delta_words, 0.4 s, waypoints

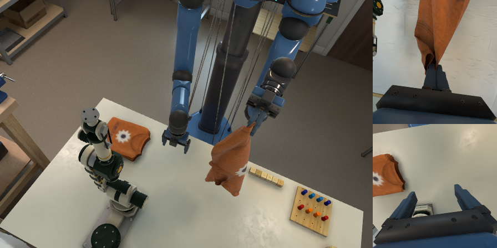R 53 1101 580, 0 100 0, 93 0 -36, 94. L 245 642 401, -48 27 -84, 87 1 -49, 6. Base. Camera 2103, 8 84 54, 100 -9 0

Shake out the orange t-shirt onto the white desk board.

R right 0 L left 1 up 14 near 1 tipnear 2 cw 1 tipleft 1 close 5
